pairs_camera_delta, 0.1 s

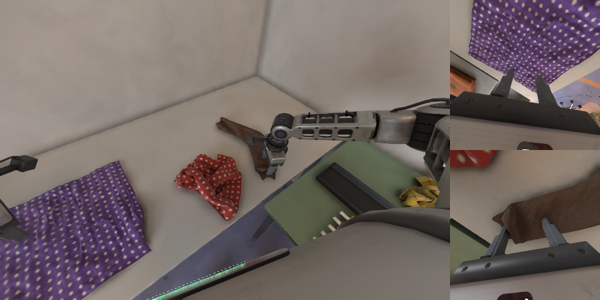R 169 56 620, 0 59 80, -9 -80 59, 66. L -450 164 328, -28 67 69, 81 55 -20, 45. Base. Head -17 52. Camera 1342, 0 -62 -78

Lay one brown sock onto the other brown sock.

R: position x=+0 y=+3 z=+4 | L: position x=+0 y=+0 z=+0 | base forward=+0 left=+0 turn_left=+0.0
